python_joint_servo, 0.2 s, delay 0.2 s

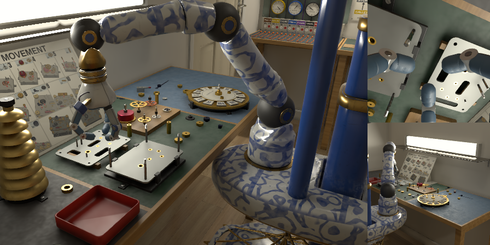R joints -51 32 -3 68 3 83 59, 393 405 878, -5 -1 -100, 98 -18 -4, 34, tips 0 -25 132, 22 12 132, -22 12 133. Torso joints 320. Base. Camera -139 982 1269, 42 -81 -41, -88 -47 2
arm.servo_j([-0.898, 0.558, -0.049, 1.180, 0.053, 1.446, 1.025])
arm.gripper.move(0.034)
arm.move_thumb(0.000, -0.025, 0.132)
arm.move_index(0.022, 0.012, 0.132)
arm.move_middle(-0.022, 0.012, 0.133)
torso.move(0.320)
base.move(0.000, 0.000, 0.000)

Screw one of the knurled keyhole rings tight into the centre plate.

arm.servo_j([-0.909, 0.824, 0.062, 0.820, -0.015, 1.526, 0.604])
arm.move_middle(-0.022, 0.012, 0.132)
